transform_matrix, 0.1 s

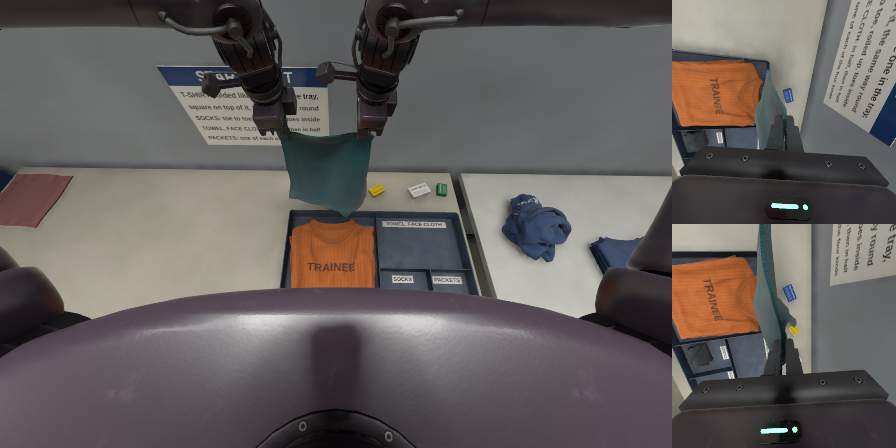R 535 -61 453, 24 6 -97, 97 -1 24, 5. L 535 115 453, 25 -4 -97, 97 0 25, 3. Base. Head 0 63. Camera 120 -2 816, 45 0 -89, 0 -100 0
right matrix: -0.002 0.970 0.243 0.535 0.998 -0.013 0.062 -0.061 0.063 0.243 -0.968 0.453; gripper: 0.005
left matrix: 0.006 0.969 0.247 0.535 0.999 0.003 -0.036 0.115 -0.035 0.247 -0.968 0.453; gripper: 0.003
base: 0.000 0.000 0.000
head: -0.001 1.100

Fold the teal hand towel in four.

right matrix: -0.001 0.970 0.244 0.535 0.998 -0.014 0.061 -0.061 0.062 0.244 -0.968 0.453; gripper: 0.004
left matrix: 0.008 0.969 0.247 0.535 0.999 0.002 -0.037 0.115 -0.036 0.247 -0.968 0.453; gripper: 0.000
base: -0.001 0.046 0.000
head: 0.001 1.099
